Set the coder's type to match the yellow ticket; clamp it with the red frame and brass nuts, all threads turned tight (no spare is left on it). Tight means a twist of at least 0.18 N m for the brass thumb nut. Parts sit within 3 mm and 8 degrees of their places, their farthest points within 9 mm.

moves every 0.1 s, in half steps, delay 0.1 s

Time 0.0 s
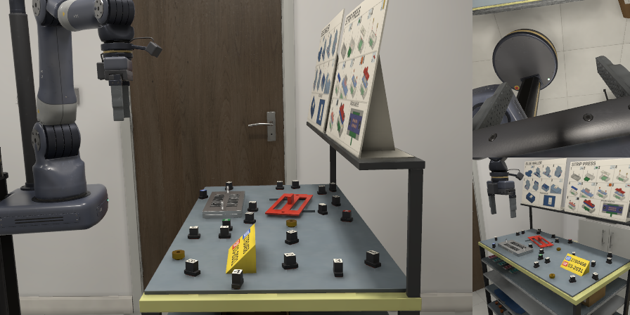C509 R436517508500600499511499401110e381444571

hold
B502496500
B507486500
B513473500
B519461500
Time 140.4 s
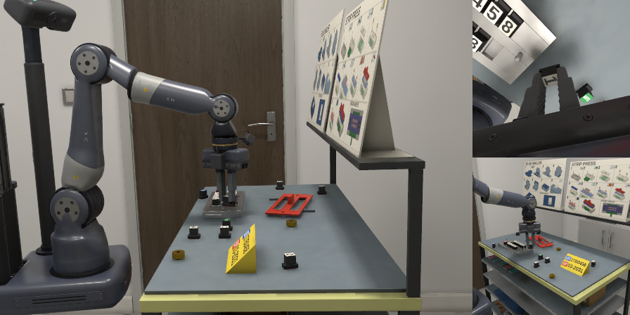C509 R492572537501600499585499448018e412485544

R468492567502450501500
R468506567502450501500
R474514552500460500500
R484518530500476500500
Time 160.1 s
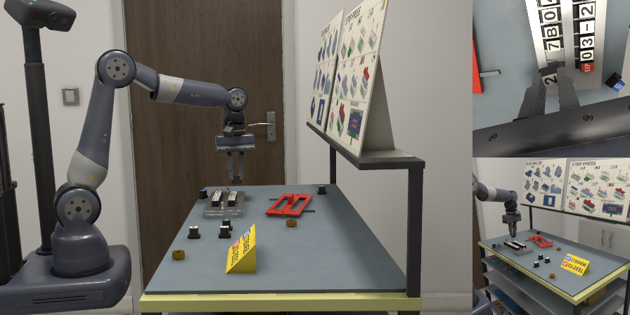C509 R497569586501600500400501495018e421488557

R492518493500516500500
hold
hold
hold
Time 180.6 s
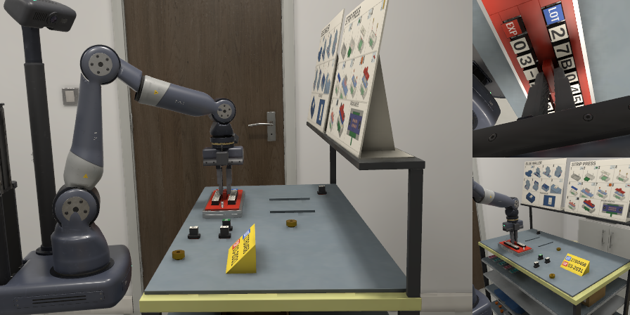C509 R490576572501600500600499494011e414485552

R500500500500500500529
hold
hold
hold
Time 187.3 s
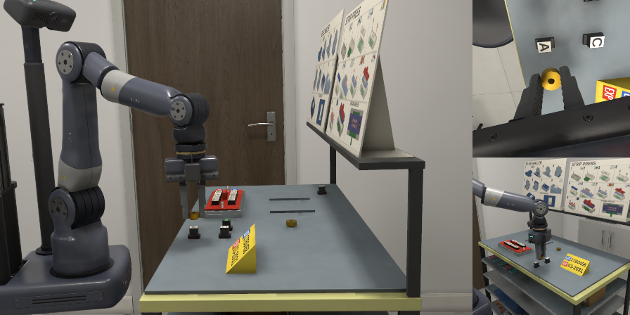C509 R474571497500600499599500514024e406484539

R530484615502424501500
R531492610500426500500
R531498613501424498500
R528506607503428499500
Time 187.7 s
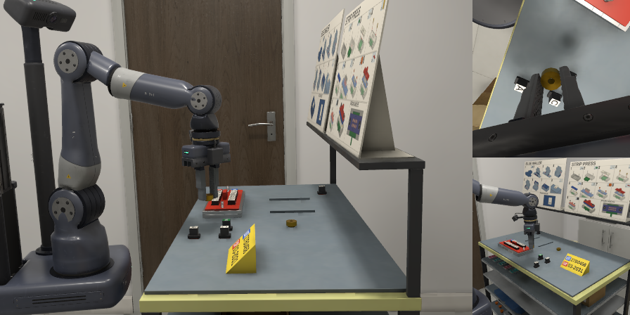C509 R482567525500600499571501570024e403483544

R527514597502434501500
R522524576502448501500
R514530549503468499500
R507526524503486499500
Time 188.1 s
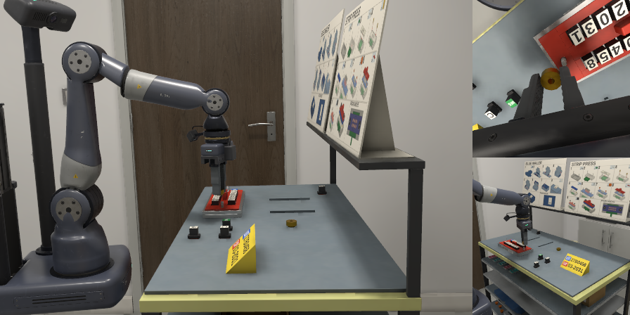C509 R487569544500600499534501594024e407484546

R502512508500494500500
R500502500
hold
hold
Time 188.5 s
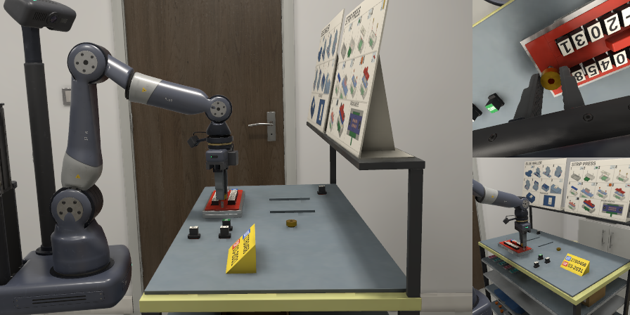C509 R488573548501600500523500597024e409484547

hold
hold
R499500497
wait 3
R498500499
R498504499
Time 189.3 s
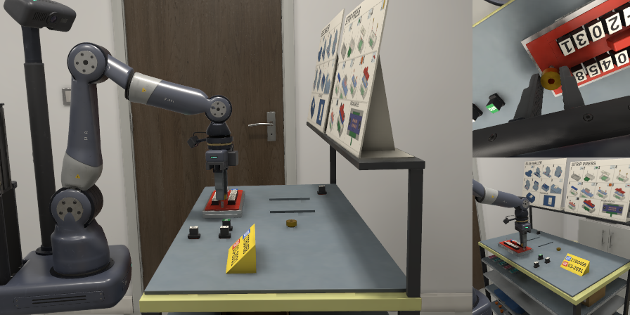C509 R488573548501600500523500597024e409484547

R500508500
R500510500
R500510500
R499510497
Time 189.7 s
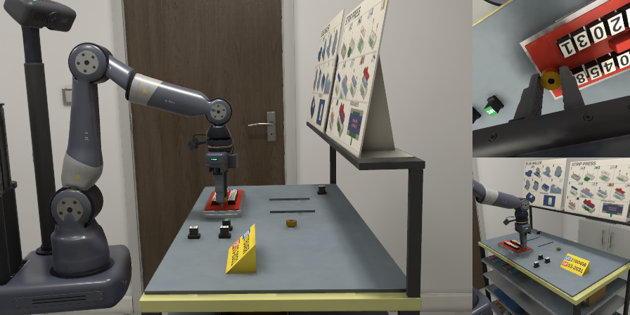C509 R488575548500600500523500597024e410484547

R499510497
R498510499
R500508500
hold
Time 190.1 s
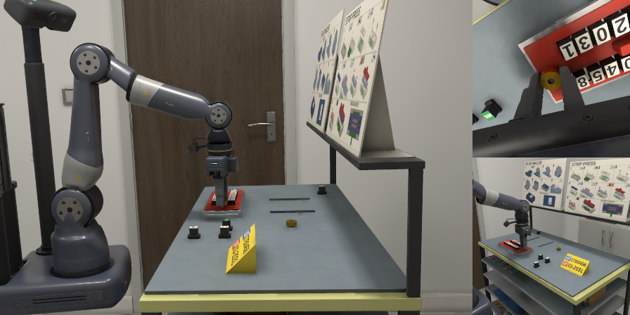C509 R488577548500600500523500597024e411484547

hold
R499498497500546500500
R499498497500592500500
R499498497500608500500
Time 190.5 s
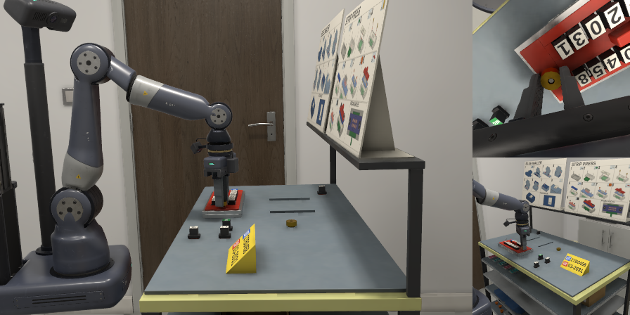C509 R488578548500600500545500589024e411484547

R499498497500610500500
R499498497500610500500
R499498497500610500500
R499498497500610500500
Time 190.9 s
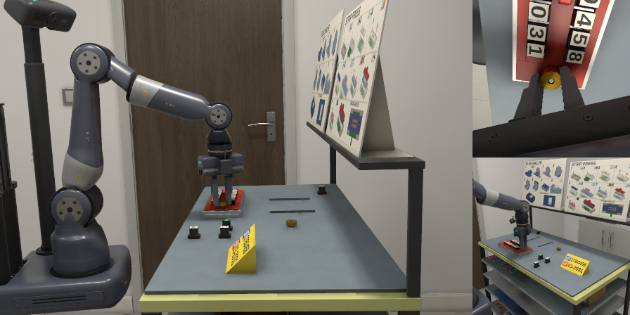C509 R488578548500600500596500528024e411484547

R499498497500612500500
R499498497500612500500
R499498497500612500500
R499498497500610500500
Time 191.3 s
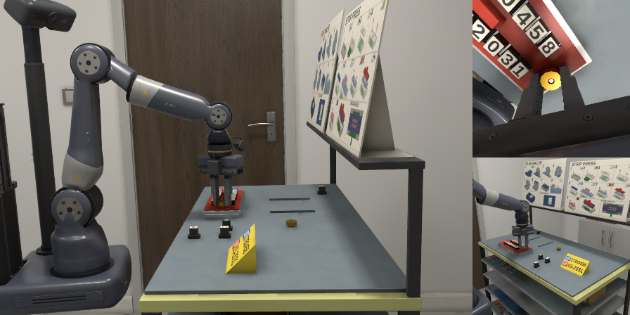C509 R488578548501600500585500448024e411484547

R499498497500610500500
R499498497500610500500
R499498497500610500500
R499498497500610500500
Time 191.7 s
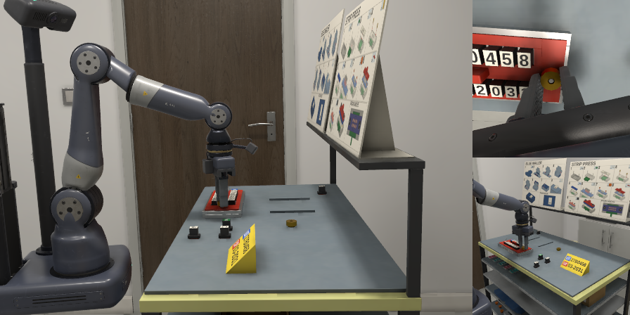C509 R488578548501600500520500402024e411484547

R499498497500610500500
R499498497500610500500
R498498499500608500500
R498498499500608500500
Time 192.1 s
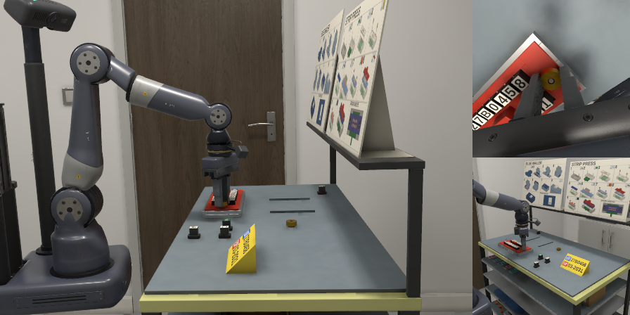C509 R488578548501600500442501418024e411484547

R498498499500612500500
R498498499500610500500
R499498497500610500500
R499498497500610500500
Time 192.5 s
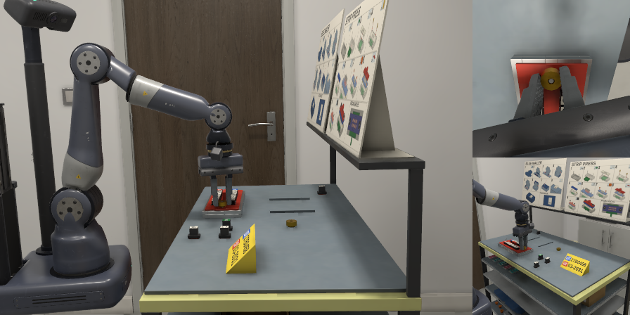C509 R488578548501600500401501486024e411484547

R499498497500612500500
R498498499500612500500
R499498497500610500500
R499498497500608500500
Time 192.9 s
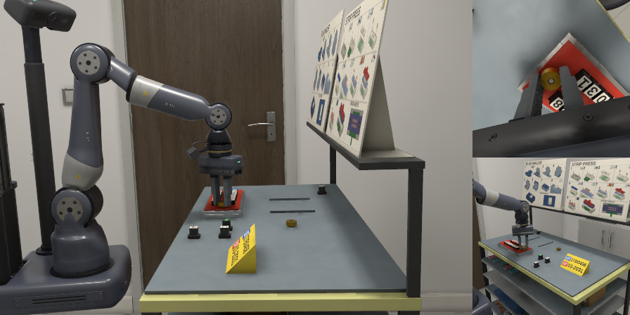C509 R488578548501600500417501556024e411484547

R499498497500602500500
R499498497500566500500
hold
hold
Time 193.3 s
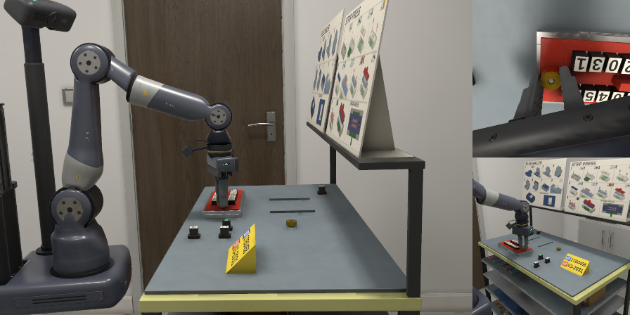C509 R488578548501600500472500596024e411484547

hold
R499498497500500500510
R499498497500500500505
R500498500
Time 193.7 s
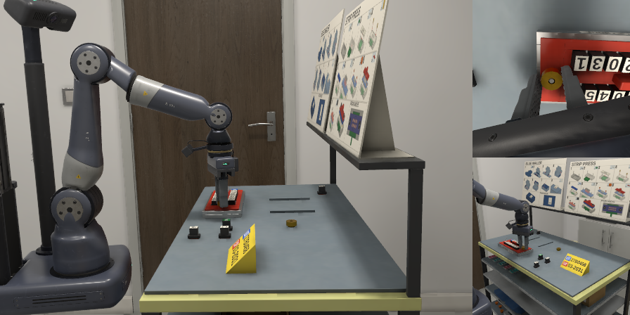C509 R488578548501600500473500596033e411484547

hold
R500500500500474500500
R498498499500432500500
R498498499500402500500
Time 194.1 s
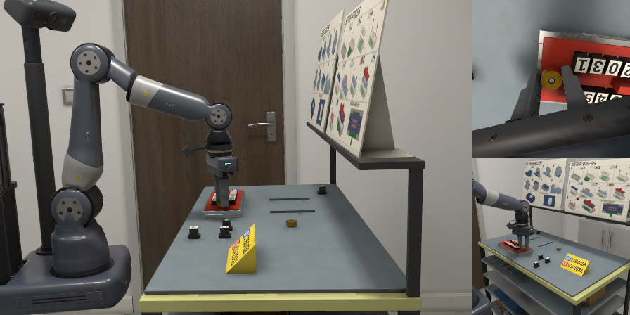C509 R488578548501600500459501591029e411484547

R498498499500390500500
R500500500500390500500
R500500500500390500500
R501500498500392500500
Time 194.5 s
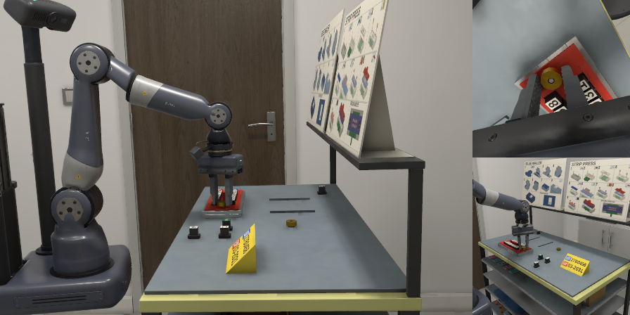C509 R488578548501600499406501534029e411484547

R499498497502390501500
R498498499502390501500
R500500500500390500500
R500500500500390500500
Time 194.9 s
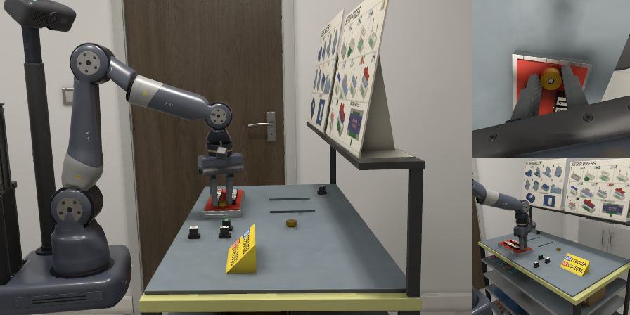C509 R488577548500600500411500454029e411484547

R498500499500392500500
R498498499500392500500
R500498500500392500500
R500500500500390500500
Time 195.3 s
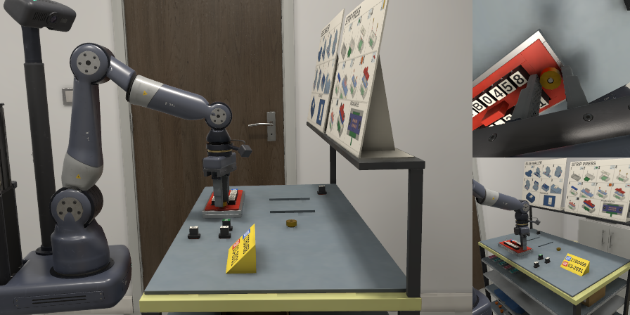C509 R488577548501600500473500404029e411484547

R498500499500390500500
R498500499500388500500
R500498500500388500500
R501500498500390500500
